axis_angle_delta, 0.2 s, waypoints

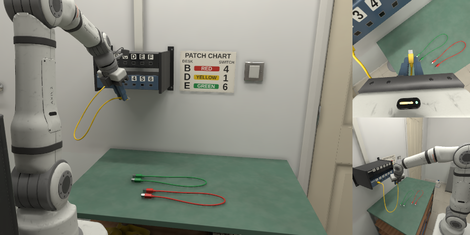R 563 -11 1166, 44 -19 -88, -47 -88 -4, 13. Base. Camera -507 -427 1380, 95 18 -25, 19 -98 1

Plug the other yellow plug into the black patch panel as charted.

position: 1.0 -0.2 4.3; rotation: -0.09 -0.23 0.97 10.3; gripper: 0.0
